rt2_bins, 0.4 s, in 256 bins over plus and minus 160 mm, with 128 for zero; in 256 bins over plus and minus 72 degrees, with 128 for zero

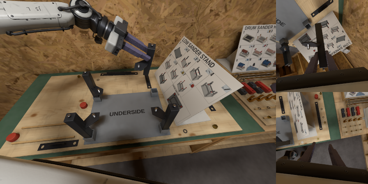R 377 -349 323, 23 -8 -97, -6 -100 7, 54. L 556 35 288, 20 -81 -55, 94 0 35, 30. Base. Head 9 49. Camera 147 12 507, 65 10 -75, 15 -99 0

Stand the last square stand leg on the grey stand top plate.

0 128 128 128 128 128 128 148 131 96 82 116 160 148 255 128 128 128 128 128
